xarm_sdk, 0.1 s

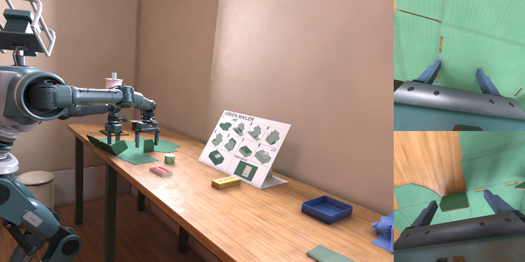R 600 -94 828, 0 0 -100, -100 1 0, 110. L 504 94 795, 1 0 -100, -2 -100 0, 83. Base. Camera -311 -1382 1226, 69 70 -19, 72 -69 8
right.set_servo_cartesian([600.2, -94.1, 827.9, 180.0, 0.0, -90.9])
right.set_gripper_position(850)
left.set_servo_cartesian([504.1, 94.4, 794.8, -179.9, -0.3, -1.1])
left.set_gripper_position(643)
base.move(0.0, 0.0, 0.0)

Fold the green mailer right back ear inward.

right.set_servo_cartesian([594.4, -93.3, 828.4, 179.4, 0.0, -90.9])
left.set_servo_cartesian([503.3, 96.1, 776.9, -179.0, 0.0, -1.6])
left.set_gripper_position(649)
